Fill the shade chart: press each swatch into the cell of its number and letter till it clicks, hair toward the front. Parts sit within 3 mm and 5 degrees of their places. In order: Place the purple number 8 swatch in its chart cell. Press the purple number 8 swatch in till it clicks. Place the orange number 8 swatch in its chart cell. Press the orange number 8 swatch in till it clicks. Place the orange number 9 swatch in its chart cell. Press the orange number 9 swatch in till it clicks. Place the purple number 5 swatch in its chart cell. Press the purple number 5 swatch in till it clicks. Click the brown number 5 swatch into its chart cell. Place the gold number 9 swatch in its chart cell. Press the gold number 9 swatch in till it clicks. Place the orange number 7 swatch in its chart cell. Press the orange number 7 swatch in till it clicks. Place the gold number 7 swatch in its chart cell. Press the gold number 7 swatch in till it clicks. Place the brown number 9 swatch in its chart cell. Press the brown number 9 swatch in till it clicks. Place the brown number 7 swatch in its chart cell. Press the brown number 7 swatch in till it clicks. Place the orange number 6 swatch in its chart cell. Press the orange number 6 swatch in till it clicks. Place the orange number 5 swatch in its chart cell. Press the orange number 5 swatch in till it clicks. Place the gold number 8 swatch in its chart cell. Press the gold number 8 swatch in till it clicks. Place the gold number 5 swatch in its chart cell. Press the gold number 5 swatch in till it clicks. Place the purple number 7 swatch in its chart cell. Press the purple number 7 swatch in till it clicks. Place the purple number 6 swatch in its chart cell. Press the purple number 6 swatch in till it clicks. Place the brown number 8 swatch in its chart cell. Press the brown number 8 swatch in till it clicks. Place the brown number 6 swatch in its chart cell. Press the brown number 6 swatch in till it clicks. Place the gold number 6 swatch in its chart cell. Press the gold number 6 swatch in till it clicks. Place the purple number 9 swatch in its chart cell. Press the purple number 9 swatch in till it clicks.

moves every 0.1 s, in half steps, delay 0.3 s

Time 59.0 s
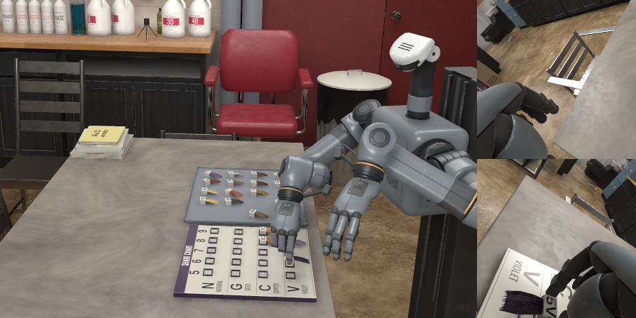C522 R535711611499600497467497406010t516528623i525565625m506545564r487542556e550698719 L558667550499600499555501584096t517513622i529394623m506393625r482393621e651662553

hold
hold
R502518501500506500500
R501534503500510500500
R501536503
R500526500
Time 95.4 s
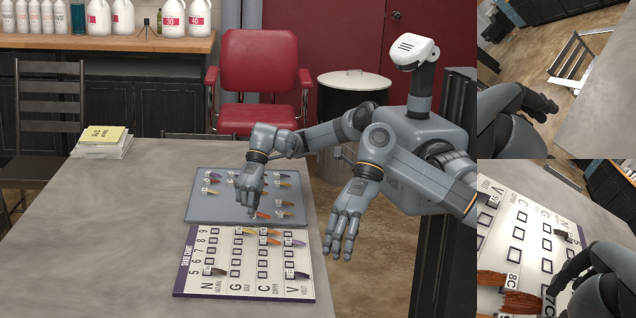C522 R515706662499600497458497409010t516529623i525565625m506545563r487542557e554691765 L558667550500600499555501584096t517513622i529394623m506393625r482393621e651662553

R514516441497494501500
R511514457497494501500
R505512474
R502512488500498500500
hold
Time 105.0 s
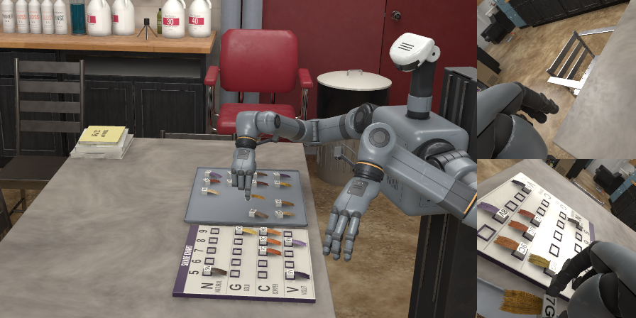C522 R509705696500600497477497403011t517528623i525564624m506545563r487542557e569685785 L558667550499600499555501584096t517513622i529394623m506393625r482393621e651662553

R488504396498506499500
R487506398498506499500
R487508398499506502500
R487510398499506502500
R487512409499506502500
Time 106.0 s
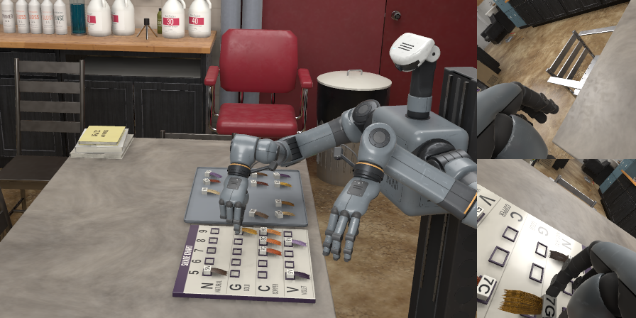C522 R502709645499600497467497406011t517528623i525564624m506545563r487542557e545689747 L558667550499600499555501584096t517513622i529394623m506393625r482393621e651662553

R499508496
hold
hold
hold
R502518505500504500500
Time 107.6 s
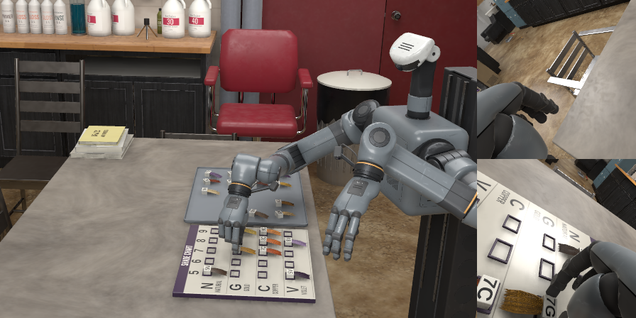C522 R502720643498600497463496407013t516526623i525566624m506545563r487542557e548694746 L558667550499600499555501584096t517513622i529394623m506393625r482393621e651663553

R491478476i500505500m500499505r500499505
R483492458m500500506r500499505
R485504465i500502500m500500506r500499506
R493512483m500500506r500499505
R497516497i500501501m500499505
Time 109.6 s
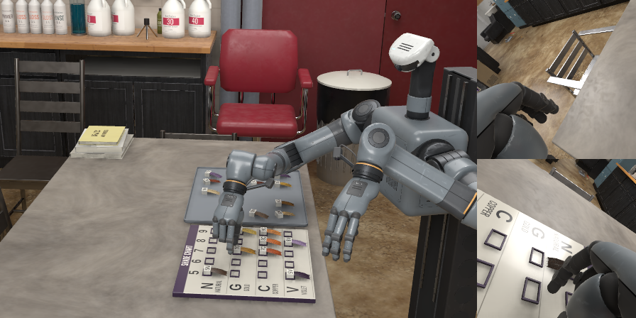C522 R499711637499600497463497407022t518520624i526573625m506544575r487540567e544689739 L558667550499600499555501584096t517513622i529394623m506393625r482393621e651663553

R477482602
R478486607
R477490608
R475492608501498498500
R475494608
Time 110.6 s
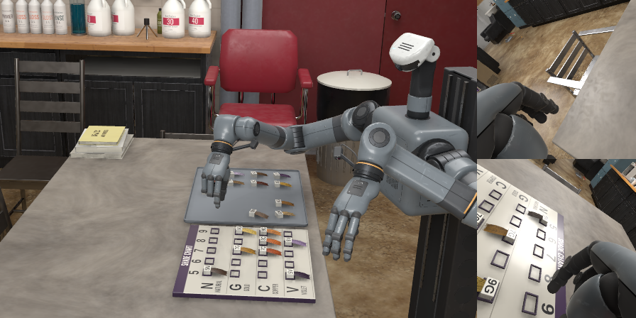C522 R488703689499600496464496407023t517519623i526573625m506544575r487540567e557684774 L558667550499600499555501584096t517513622i529394623m506393625r482393621e651663553

R475502608
R475504608500498500500
R475508608500498500500
R476510606
R480510595502498501500
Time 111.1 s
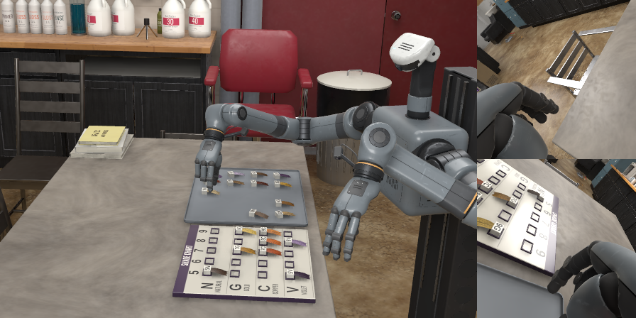C522 R481704722499600496466496406023t517519623i526573625m506544575r487540567e564681784 L558667550499600499555501584096t517513622i529394623m506393625r482393621e651663553

R482510583
R484512564
R487514549
R494512530501498498500
R497510514
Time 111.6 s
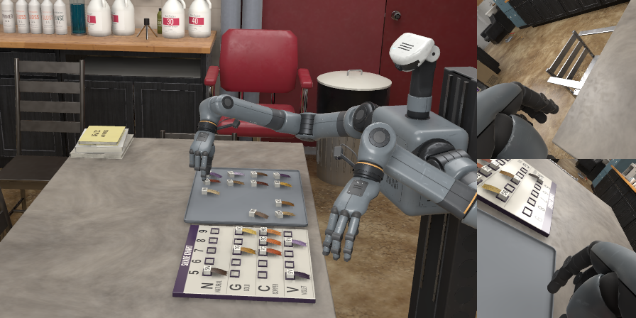C522 R476707746498600496468496405023t517519623i526573625m506544575r487540567e566678786 L558667550499600499555501584096t517513622i529394623m506393625r482393621e651663553

R499506504
hold
R500500500
hold
R500504500
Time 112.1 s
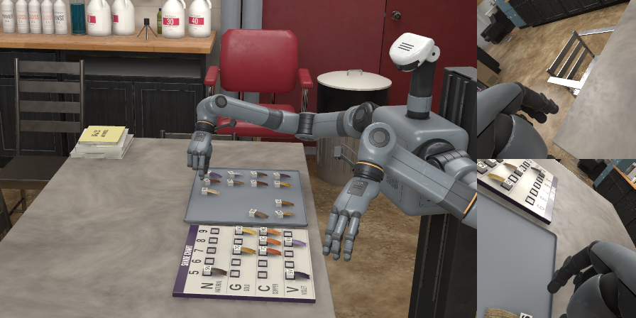C522 R475709750499600496469496405023t517519623i526573625m506544575r487540567e566678786 L558667550499600499555501584096t517513622i529394623m506393625r482393621e651663553

R504522499500498500500
R506542500500494500500
R504548499
R502544501
R502534501
R500524500t500503500i500496500e506502502
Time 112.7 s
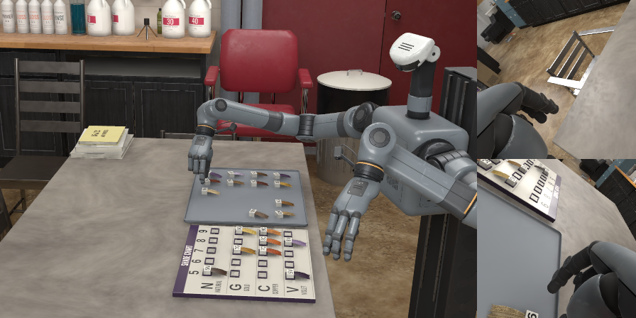C522 R476716750499600496471496404023t517519623i526573625m506544575r487540567e567681785 L558667550499600499555501584096t517513622i529394623m506393625r482393621e651663553

R500516500t500508500i499490500
R500510500t500512500i499487500
R500506500t500511500i500493499
Rt500501500
Rt501503499i500493498m500500499r500500499
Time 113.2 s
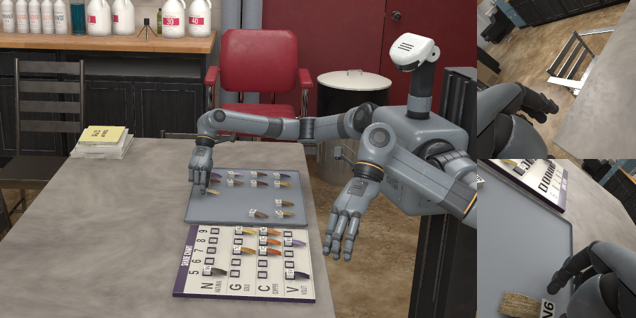C522 R476722750499600496471496404015t517524623i525567625m506544575r487540567e567683785 L558667550499600499555501584096t517513622i529394623m506393625r482393621e651663553

Rt501507497i499488496m500500497r500500497
Rt502510497i499487496
Rm500500497r500500497
R500498500t502513497i499488496m500500497r500500497
R501486496m500500497r500500497
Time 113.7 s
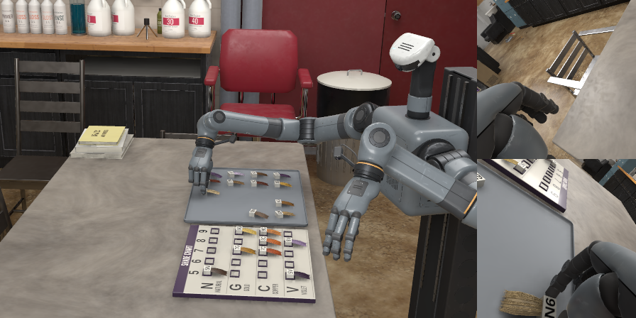C522 R476723750499600497471497404011t516526623i525563625m506544573r487540565e567683785 L558667550499600499555501584096t517513622i529394623m506393625r482393621e651663553

R501468490m500500497r500500497
R504454472
R506450451m500500497r500501497
R511452427
R513458409
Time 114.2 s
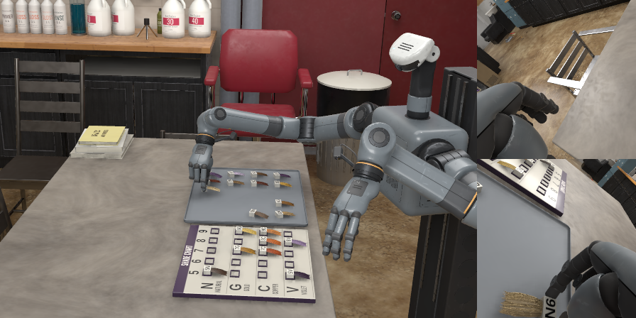C522 R476717747499600496471496404011t516526623i525563625m506544568r487540560e567681786 L558667551499600499555501584096t517513622i529394623m506393625r482393621e651663553

R514468399500502500500m500500497r500501498
R515476395
R515484395498502499500
R514490395
R514494393499502502500
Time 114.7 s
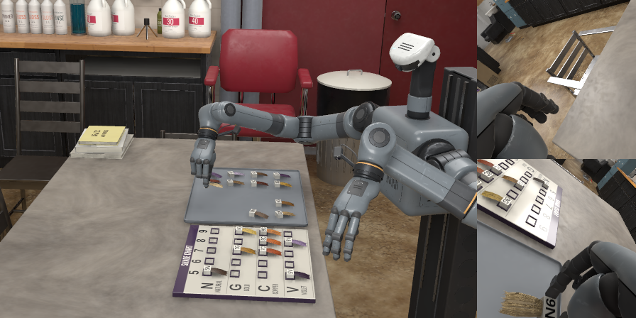C522 R480706720499600497470497405011t516526623i525563625m506544564r487542557e563681782 L558667550500600499555501584096t517513622i529394623m506393625r482393621e651663553

R516498393499502502500
R515504395498502499500
R515508397498502499500
R513512407500502500500
R511514419
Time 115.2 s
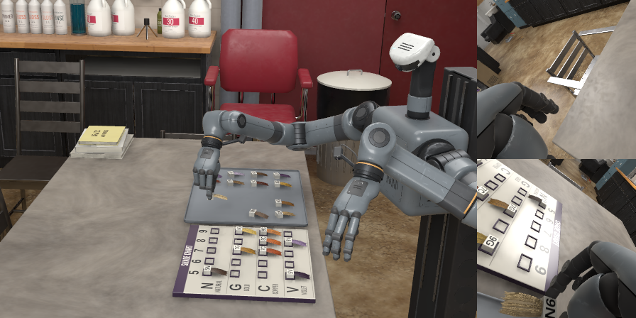C522 R483706694499600497468497405011t516526623i525563625m506544564r487542556e555685772 L558667550499600499555501584096t517513622i529394623m506393625r482393621e651663553

R507516437499502502500t504512497m500501499r500501500
R507518456
R504516476
R501514490
hold
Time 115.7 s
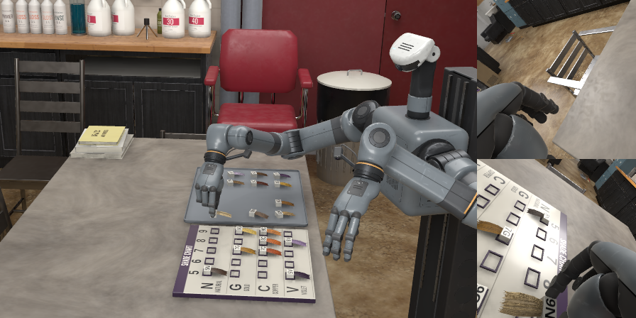C522 R485710674499600497466497406011t517526623i525563625m506545563r486543556e550688761 L558667550499600499555501584096t517513622i529394623m506393625r482393621e651663553

hold
R500500500
hold
R500504500
R503518503500502500500
R504532506
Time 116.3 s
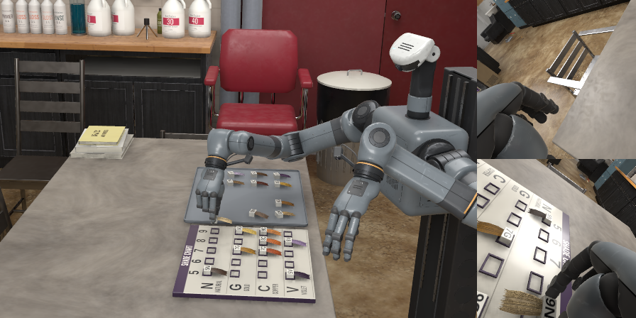C522 R485712673499600497466496406011t517526623i525563625m506545563r486543556e550689761 L558667550499600499555501584096t517513622i529394623m506393625r482393621e651663553

R502532505
R501528503
R500520500
R500512500t501509498i499491497
R502506501t501503499i500497499
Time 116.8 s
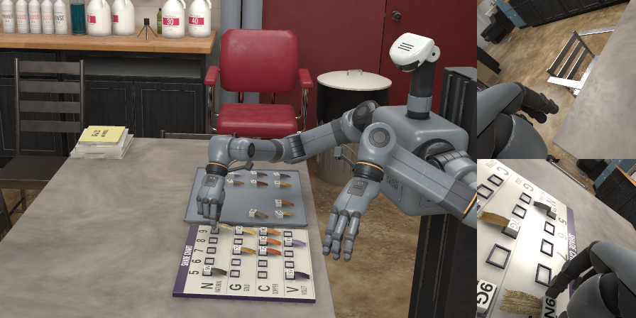C522 R486718674499600497465497406011t517526623i525563625m506545563r486543556e552691761 L558667550499600499555501584096t517513622i529394623m506393625r482393621e651663553

Rt500499500i500501500
R500500500i500501500
R500496500t500498500i500502500
R500482500i500502500
R499472497t501494500i501507500m500500502r500499502
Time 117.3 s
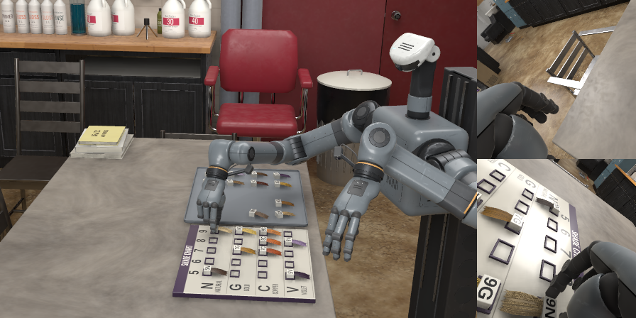C522 R486720674499600497466497406014t517524623i525564625m506545563r486543556e553692762 L558667550499600499555501584096t517513622i529394623m506393625r482393621e651663553

R491478478i501508500m500500506r500499505
R483492458t500497500r500497506
R487506466m500500506r500498506
R493512485m500500505r500499505
R497514497m500499505r500500504
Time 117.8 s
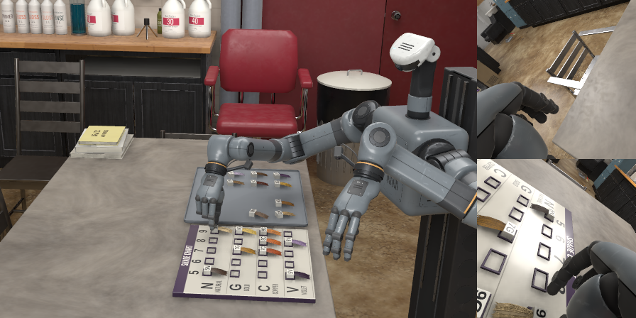C522 R484716668499600497466497406023t517519623i526573625m506545568r487541562e550690757 L558667550499600499555501584096t517513622i529394623m506393625r482393621e651663553

R498522499m500499504e501502503
R498530499t500501501
R497538501
R497538501t500502501
Rt500504501
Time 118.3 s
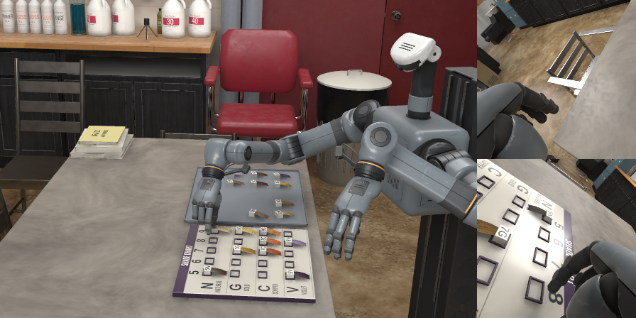C522 R483717667498600497466497406024t517518623i526573625m506544574r487540566e548689755 L559667551499600499555501584096t517513622i529394623m506393625r482393621e651663553

hold
hold
R501524504t499504500
R501508504t499505500
R499488502t500504500
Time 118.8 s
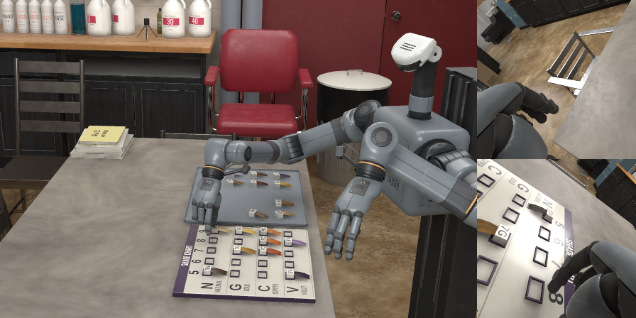C522 R483717666498600498465498406024t517518624i526573625m506544575r487540566e548689755 L559667551499600499555501584096t517513622i529394623m506393625r482393621e651663553

R501466504
R505452523t500499500
R508454545
R508466573
R510476592500498500500t500498499
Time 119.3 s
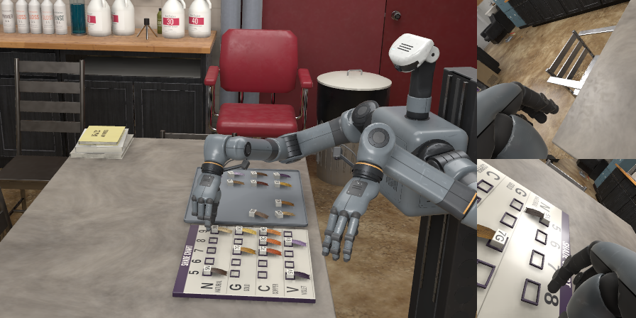C522 R484711669499600497466497406020t516522624i526573625m506544575r487540566e548688757 L558667550500600499555501584096t517513622i529394623m506393625r482393621e651663553

R511482603501494498500
R513486608501492498500
R512492610501492498500
R512494610500490500500
R512496610500488500500
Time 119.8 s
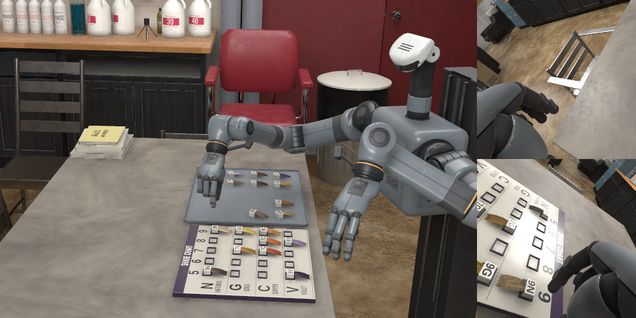C522 R487704696498600497469497405023t516519623i526573625m506544575r487540566e556684774 L558667550499600499555501584096t517513622i529394623m506393625r482393621e651663553

R512498610501488498500
R512500612501488498500
R512500612501486498500
R512502610501486498500
R512504610501486498500
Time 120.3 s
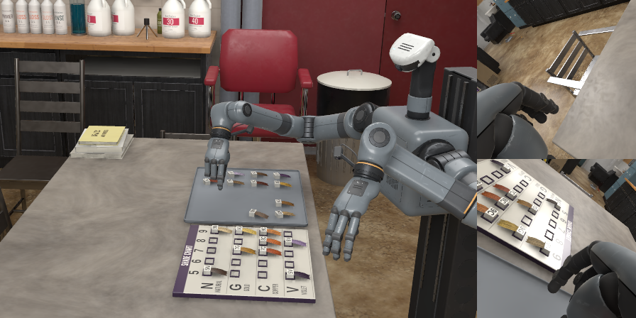C522 R491703723498600496479496402023t516519623i526573625m506544575r487540566e569680788 L558667550499600499555501584096t517513622i529394623m506393625r482393621e651663553

R512508612500486500500
R510510610500488500500
R510512599501488498500
R508512586503488499500
R507514566503490499500
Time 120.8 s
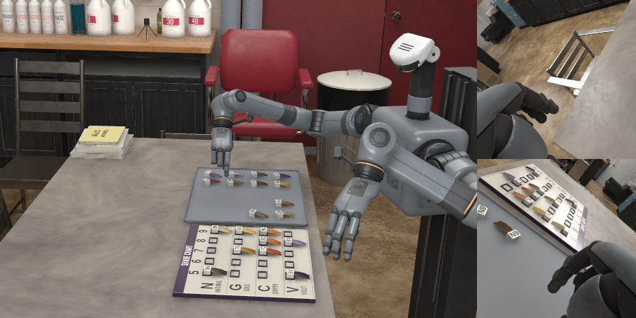C522 R494705753499600496491496400023t516519623i526573625m506544575r487540566e578677794 L558667550499600499555501584096t517513622i529394623m506393625r482393621e651663553

R506514549503494499500
R504514531500496500500
R501512515500496500500
R500508506
hold
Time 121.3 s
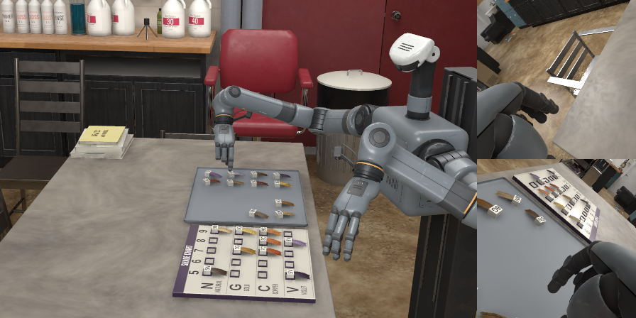C522 R496708769500600496499496400023t516519623i526573625m506544575r487540566e579677795 L558667550499600499555501584096t517513622i529394623m506393625r482393621e651663553

hold
hold
R505520498500504500500
R510542497500506500500
R507548498500504500500
R503542499
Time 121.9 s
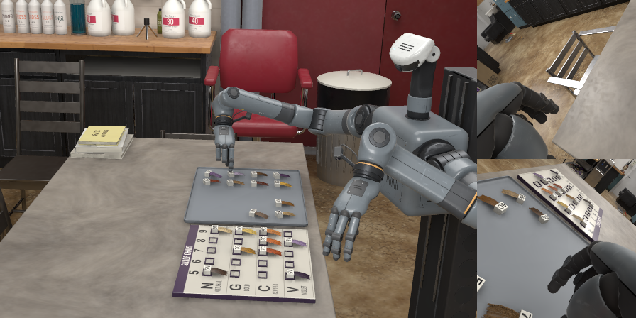C522 R497711770500600496499496400023t516519623i526573625m506544575r487540566e580677795 L558667550499600499555501584096t517513622i529394623m506393625r482393621e651663553

R500536500
R500528500t501502500i500498500
R500516500t500508500i499492500
R500510500t500511500i499489500e501494503
Rt500511500i499488500e501494503
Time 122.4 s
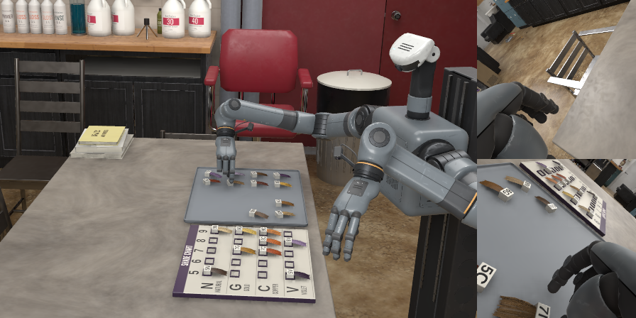C522 R498722770500600496497496400022t516519623i526573625m506544575r487540566e582682794 L558667550499600499555501584096t517513622i529394623m506393625r482393621e651663553

Rt500508501i499495500
Rt501500499i500496498
Rt502505498i500492497m500500497r500500498
Rt502509497i499488496r500500497
Ri499490497m500500497
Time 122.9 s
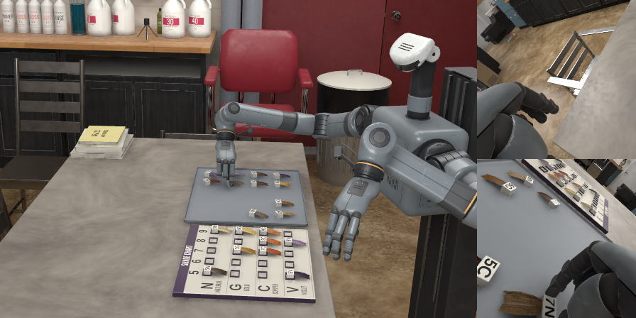C522 R498723770500600496497496400011t516527624i525565626m506544575r487540566e582681794 L558667550499600499555501584096t517513622i529394623m506393625r482393621e651663553

R500498500t501512497i499489497m500500497r500500497
R501486496m500500497r500500497
R500470487t502512497m500500497
R497460465m500500497r500500497
R494456443500502500500
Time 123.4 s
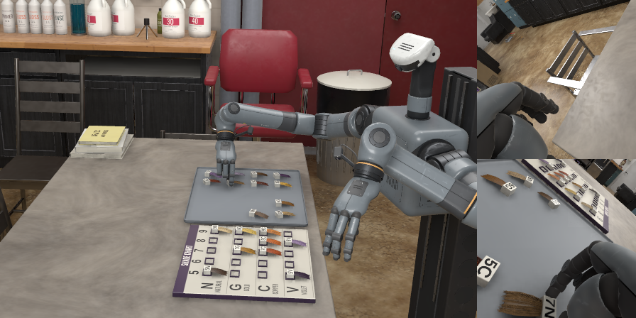C522 R498722770500600496497496400010t516527623i525563625m506544570r487540563e582681795 L558667550499600499555501584096t517513622i529394623m506393625r482393621e651663553

R494460421m500500497r500501497
R491466406500504500500
R491472397
R490478395498506499500m500501498r500501499
R491482393498508499500
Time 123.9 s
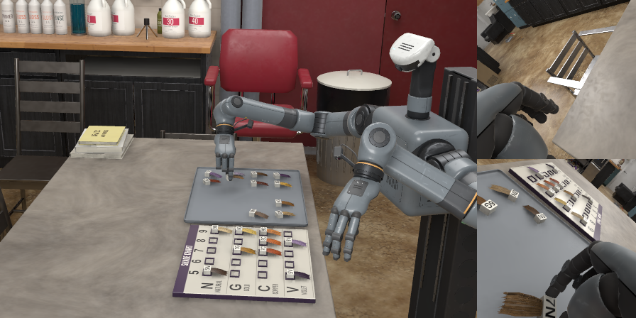C522 R496712755500600497496497400010t515527623i525564625m506544566r487541558e579680793 L558667550499600499555501584096t517513622i529394623m506393625r482393621e651663553

R490486395500508500500
R490490395499508502500
R491492393497508501500
R491492393498508499500r500501499
R491494393500508500500
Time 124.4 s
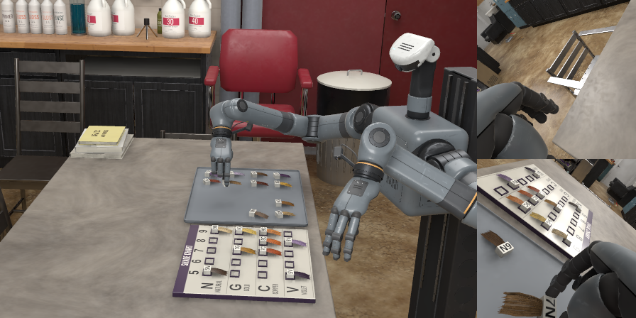C522 R493707727500600497490497401011t515527623i525564625m506545564r487542557e569682786 L558667550499600499555501584096t517513622i529394623m506393625r482393621e651663553

R490496395499510502500
R492498396499510502500
R490500395499510502500
R490502395499510502500
R491504393499510502500
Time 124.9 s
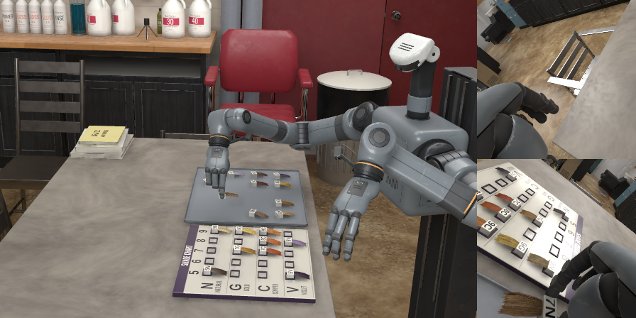C522 R490705697500600497481497402011t515527623i525564625m506545564r486543556e557685774 L558667550500600499555501584096t517513622i529394623m506393625r482393621e651663553

R491506393499508502500
R490508395500508500500t504511497i499488496
R489510399500508500500
R488512407497508501500e476494435
R490514418497506501500
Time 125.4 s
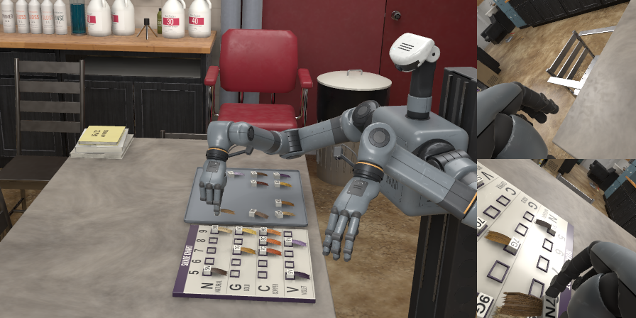C522 R487706668499600497473497404011t515527623i525564625m506545564r486543556e546686755 L558667550499600499555501584096t517513622i529394623m506393625r482393621e651663553

R494516439499506502500
R494516456
R496514475499504502500
R498512489
R499508496
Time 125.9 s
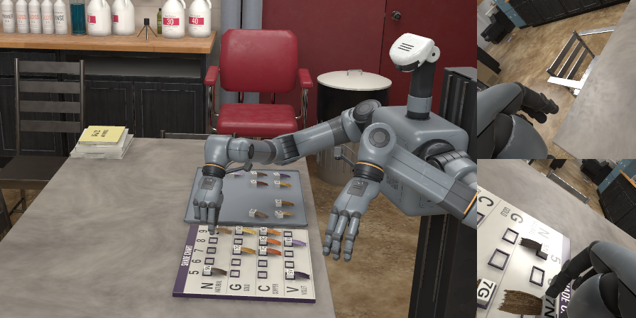C522 R485710646499600497467497406011t517527623i525563625m506545564r486543556e542685739 L558667550499600499555501584096t517513622i529394623m506393625r482393621e651663553

hold
hold
R501518504500502500500
R500534506
R501534504
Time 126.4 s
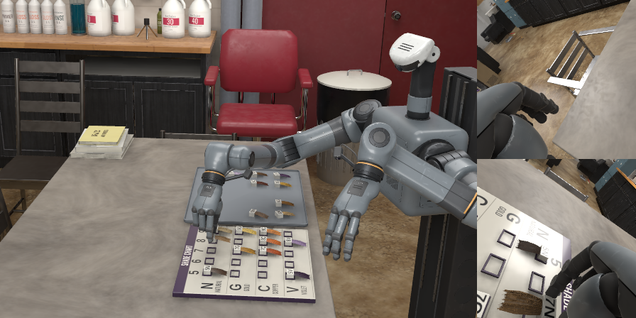C522 R484712643499600497466496406011t517527623i525563625m506545564r486543556e542686738 L558667550499600499555501584096t517513622i529394623m506393625r482393621e651663553

R499528502t501511498
R500520500
R500512500t501509498i499492497
R500506500t501503499i500497499
Rt501500500i500501500
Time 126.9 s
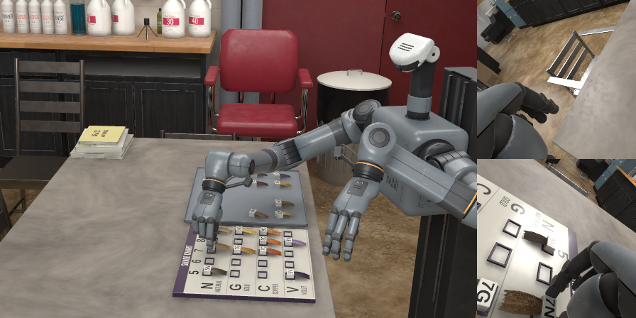C522 R484719644499600497465497406011t516527623i525563625m506545564r486543556e544689739 L558667550499600499555501584096t517513622i529394623m506393625r482393621e651663553

R500500500t501499500i500502501
R500494500t501498500i500502500
R500482500t501498500i500502500
R499472496t501494500i501507500m500500502r500499502
R491478476t500495500m500499506r500499505
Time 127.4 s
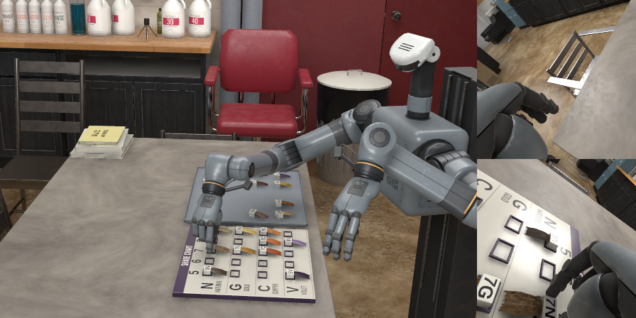C522 R484720644499600497465497406014t516525623i525565625m506545564r486543556e544689739 L558667550499600499555501584096t517513622i529394623m506393625r482393621e651663553

R483492458t500497500m500500506r500497506
R487506466i500502500m500500506r500498507
R493512485i500501500m500500506r500499505
R497516497r500500504
R500522500
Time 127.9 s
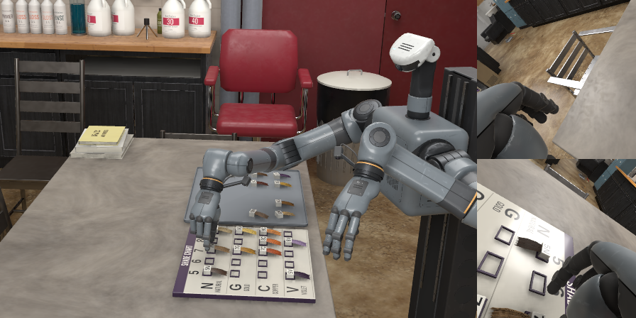C522 R482716638499600497466497406022t517520623i526572625m506544569r487541562e541686732 L558667550499600499555501584096t517513622i529394623m506393625r482393621e651663553

R498530499
R498538499
R497538501t499501501
hold
hold
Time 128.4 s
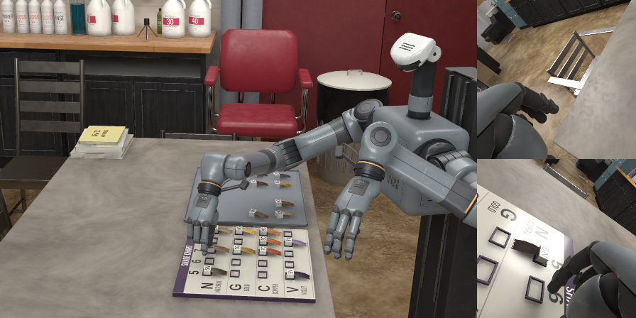C522 R482717636498600497465497406024t517518623i526573625m506544574r487540566e542686731 L559667551499600499555501584096t517513622i529394623m506393625r482393621e651663553

R499522504
R499506504t500502501
R499486504
R500466506
R500454523
